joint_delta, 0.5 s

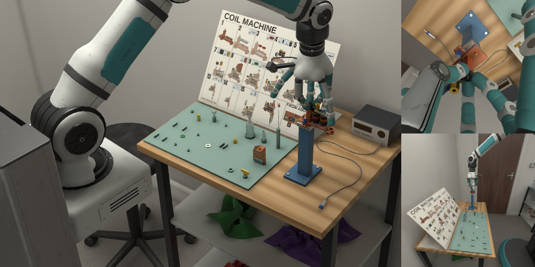R joints 11 42 83 0 55 -10, 671 -120 237, 0 0 -100, 100 -2 0, 8, tips 0 -12 147, 93 -30 144, 7 9 147, -7 10 147, -90 -29 145. Torso joints 789. Base. Camera -444 -944 1162, 54 60 -59, 71 -70 -6

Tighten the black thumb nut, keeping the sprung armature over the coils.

R500500500500500499514t500491499i508497495m505507499r495507499l491497495 B500500500
